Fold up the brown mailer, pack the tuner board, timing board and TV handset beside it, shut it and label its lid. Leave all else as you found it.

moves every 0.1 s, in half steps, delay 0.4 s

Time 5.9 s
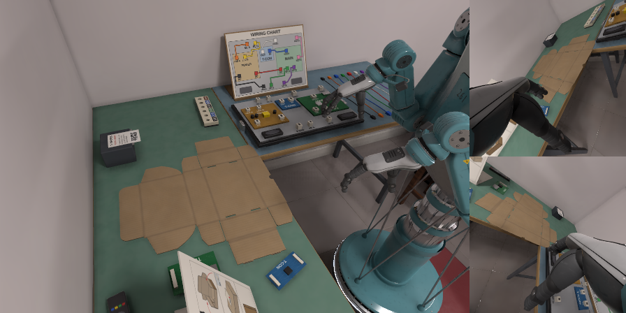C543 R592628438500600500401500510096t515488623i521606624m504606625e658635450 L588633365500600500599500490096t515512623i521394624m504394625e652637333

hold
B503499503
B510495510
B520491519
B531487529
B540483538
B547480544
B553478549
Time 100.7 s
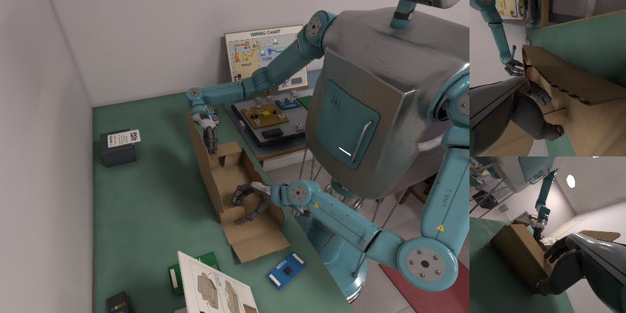C543 R481667438503580440539443427052t515513625i521580625m504580625e533630498 L510672377432570477532500405055t515489624i521418626m504418625e594626311

L538474489541472479500
L536472489545470478500
L534474490546470476500
L532476490546468476500e540496487
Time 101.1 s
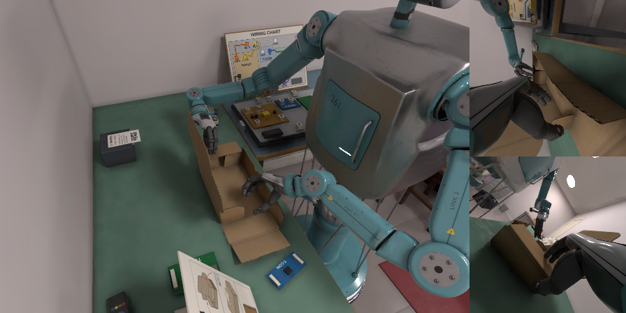C543 R481667438503580439539443427052t515513625i521580625m504580625e533630498 L519664378438576480540508409055t515489624i521418626m504418625e600626308

L529482492546468476500
L529490494545470478500
Ri499483498 L527496494539474481500
L523502493530480484500
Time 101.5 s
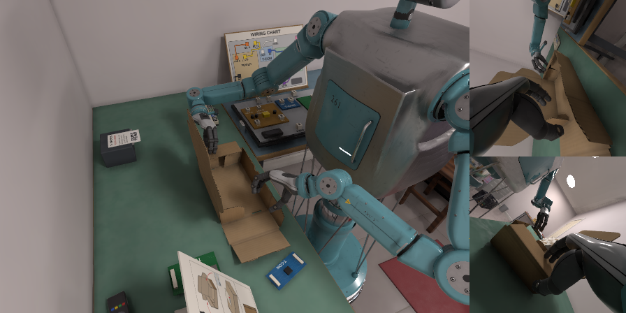C543 R481667438503580439539443427052t515513625i521580625m504580625e533630498 L527659376455589496562528427055t515489624i521418626m504418625e610625305

L515506496520486489500
L504504499509494495500
hold
hold
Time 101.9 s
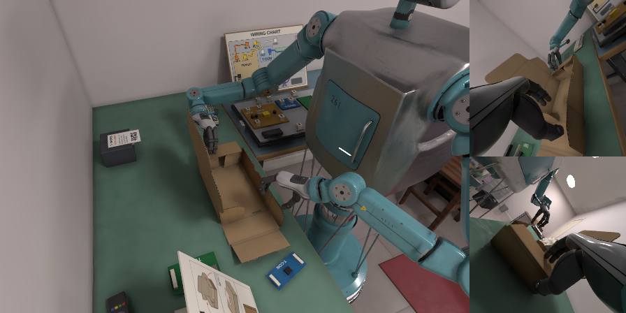C543 R482667438503580440539443427052t515513625i521580625m504580625e534630498 L534658375468593515579535450055t515489624i521418626m504418625e619625304

Ri501483497
hold
hold
hold
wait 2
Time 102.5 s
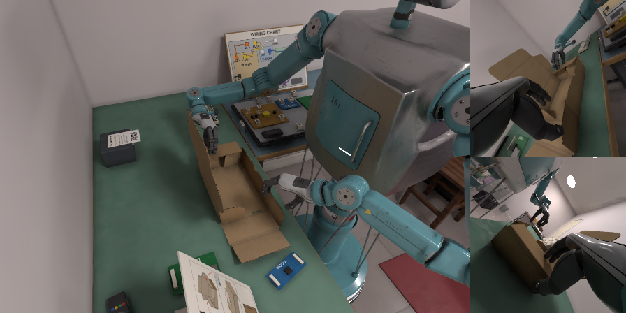C543 R481667438503580440539443427052t515513625i521580625m504580625e533630498 L535658375469593518581536453055t515489624i521418626m504418625e621625304

L498520502
L498542502
Ri500483498 L498558502
L498562502
L498556502
L494544501
L481524493500502500500
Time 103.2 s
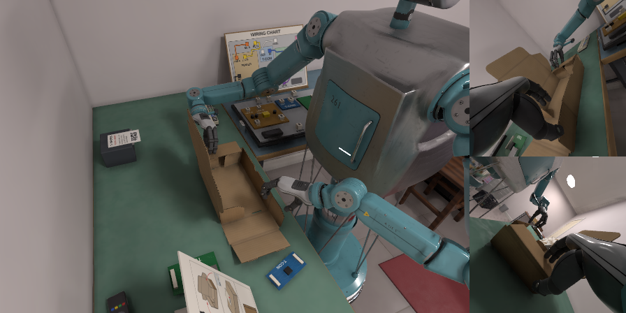C543 R481667438503580440539443427052t515513625i521580625m504580625e533630498 L535664375469593518581536453055t515489624i521418626m504418625e622627306

L464506485500506500500
L449498487498514498500
L444496495497522496500
L443496506495526491500
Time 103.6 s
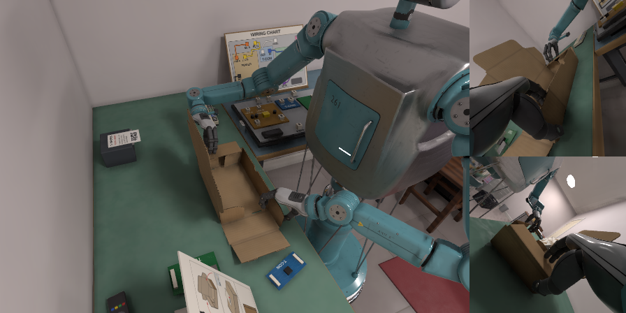C543 R481667438503580440539443427052t515513625i521580625m504580625e534630498 L534675376469593518581536453055t515489624i521418626m504418625e622629309

L441498516491526489500
L445498531490526487500
L454498540488526486500
L465498550487526488500t499498501
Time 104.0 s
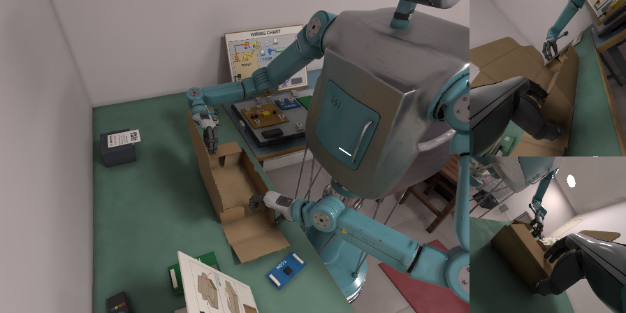C543 R481667438503580440539443427052t515513625i521580625m504580625e534630498 L524674374473594520575533443056t516489624i521418626m504418625e605622303

L474498555487526490500
L486500561487526490500e426476541
L496502562487526490500
L508502560487526492500
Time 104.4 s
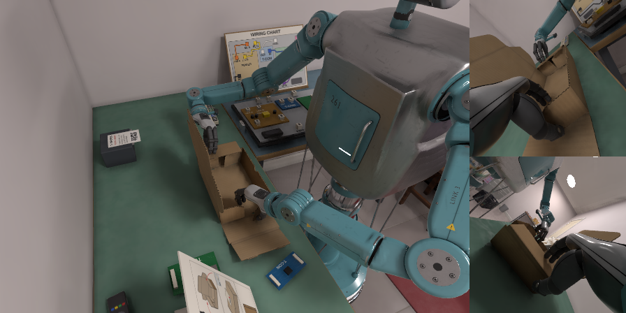C543 R481667438503580440539443427052t515513625i521580625m504580625e534630498 L514674380486598516565522427057t516490624i521418626m504418625e583615307

L519504555489524492500t500498499
L522504547495516495500
L523504537498508498500t501498499
L521502527
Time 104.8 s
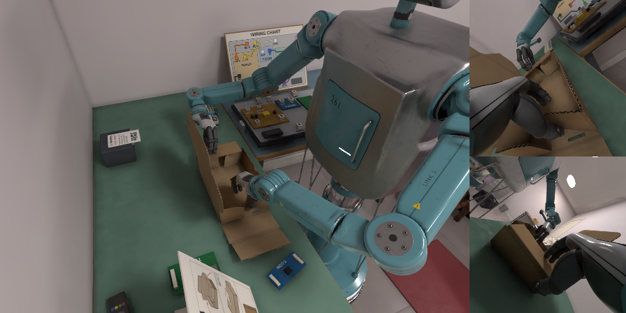C543 R481667438503580440539443427052t515513625i521580625m504580625e533630498 L512674393495600508551510415056t514489625i521418626m504418625e569611316

L518502519
hold
L500502502t502500500
L487500488
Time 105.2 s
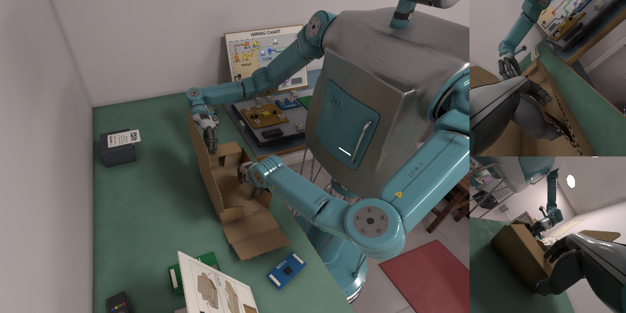C543 R481667438503580440539443427052t515513625i521580625m504580625e533630498 L517675402498600505542505409055t514488624i521418626m504418625e567612320

L475498476
L469498460502492502500
L469498447506482503500
L476498438511474506500t500501501
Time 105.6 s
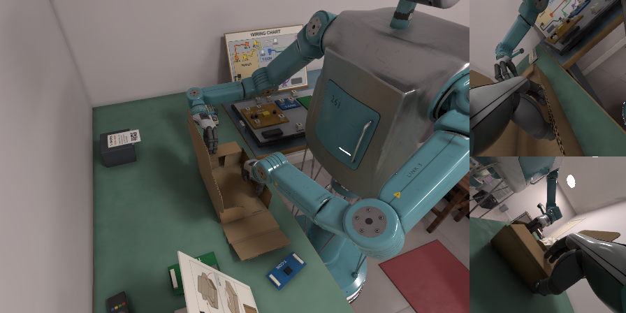C543 R481667438503580440539443427052t515513625i521580625m504580625e533630498 L519675403498600505542505409054t515488624i521418626m504418625e567612320

L486498436513474508500t500501500
L494500457509482507500
hold
hold
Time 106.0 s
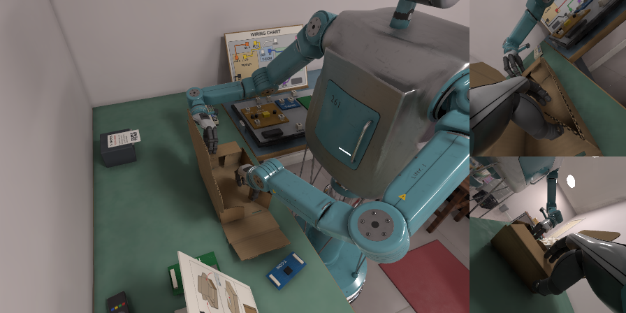C543 R481667438503580440539443427052t515513625i521580625m504580625e534630498 L513674394496600507549508414054t516488624i521418626m504418625e571612314

hold
Ri499483497
hold
hold
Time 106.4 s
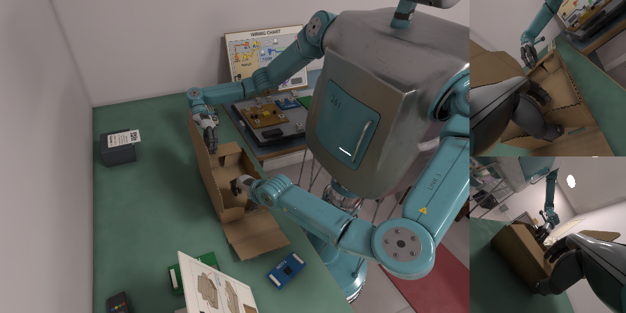C543 R481667438503580440539443427052t515513625i521580626m504580625e533630498 L511674387491599512558515420055t516489624i521418626m504418625e576613310

Ri500483497 L500500502
hold
L498502502
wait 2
Ri501483498
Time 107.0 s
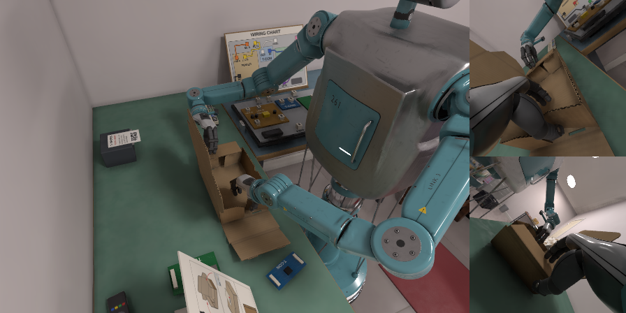C543 R482667438503580440539443427052t515513625i520580625m504580625e534630498 L512674387491599512558515420055t515489624i521418626m504418625e576613310

L500488500t500494500i500506500m500506500
L498464500t500488500i500511500m500511500
Ri500483498 L498438500t500488500i500512500m500512500
L500422498t500489500i500513500m500512500e491460477
L508436471508504503500t500491500i500506500m500505500e516460460
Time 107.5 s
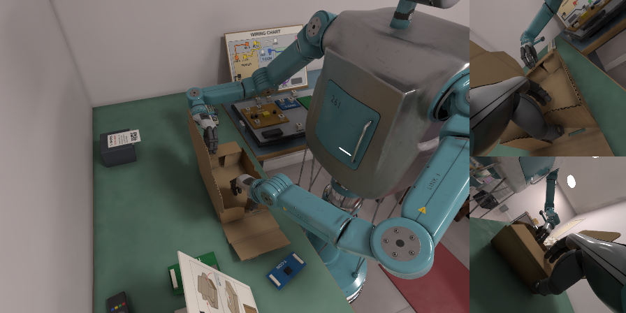C543 R481667438503580440539443427052t515513625i521580625m504580625e533630498 L512673387491599512558515420054t515488624i521419626m504419625e576613310

L519472430517512510500t500498500i500505500m500505500
L527502401524516515500t500498500m500503500
Ri500483497 L526516395524514517500t500501500m500501500e600522459
L522522394524512517500t500493498i499506498m500502499e599546483
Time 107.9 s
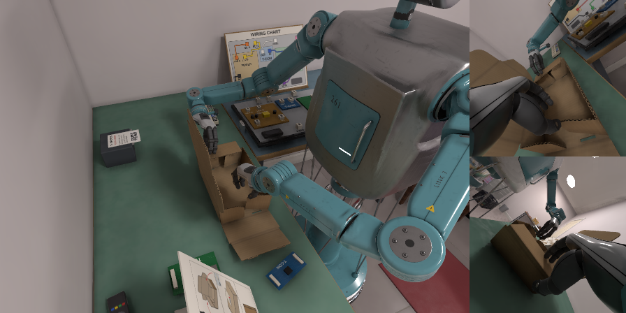C543 R481667438503580440539443427052t515513625i521581626m504580625e534630498 L512659385490599514557517419027t515475624i521434626m504433625e576606305

L523530392522514517500t500497500i500501500m500501500
L521534390524514517500t500495499i500503499m500502499
L521536392524514517500t501491498i500506498m500504499
L515534401522514517500t500502500i500498500m500499500
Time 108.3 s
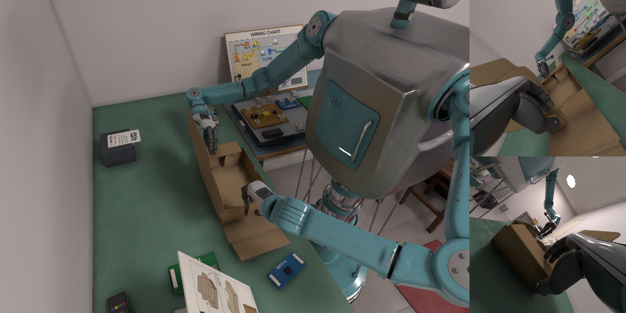C543 R481667438503580440539443427052t515513625i521580625m504580625e533630498 L518661365481593532545537419022t515473624i521436625m504435625e596608295

L510530423518512515500t499503501m500499501
L505522448513508510500
Ri500484498 L501512476
hold
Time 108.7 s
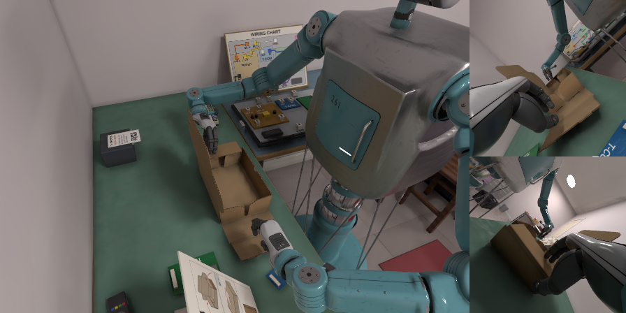C543 R481667438503580440539443427052t515513625i521580625m504580625e534630498 L522667342474583549531556423011t516465622i521442624m504438624e605616298

L500502502500500498500
hold
hold
L498502500
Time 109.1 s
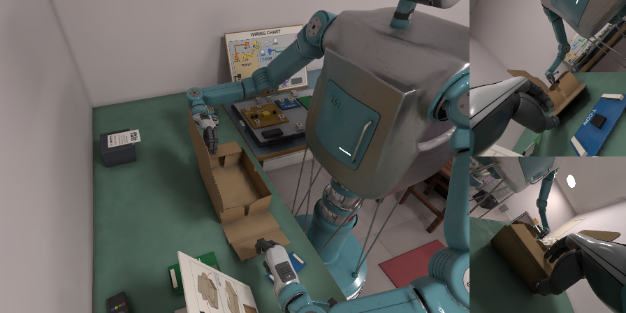C543 R481667438503580440539443427052t515513625i521580625m504580625e534630498 L523669336471578555525562425020t515471624i521436625m504436625e602618301

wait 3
L496508514
L493516525e495506505
Re497496506 L490520531e491508509
L488520531e490510513
